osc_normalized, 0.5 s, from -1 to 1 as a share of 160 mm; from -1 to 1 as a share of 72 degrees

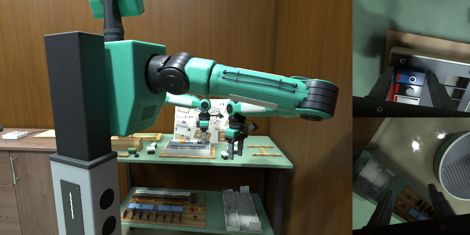R 374 -370 89, -1 1 -100, -94 33 1, 56. L 610 -132 61, 0 0 -100, -94 -34 0, 56. Base. Camera -627 -611 459, 87 46 -20, 47 -88 -2

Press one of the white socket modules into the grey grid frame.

[0.411, 0.126, -0.002, 0.001, 0.001, 0.217, -0.02, -0.078, 0.255, 0.231, 0.000, 0.000, 0.000, -0.02, 0.000, 0.000, 0.000]
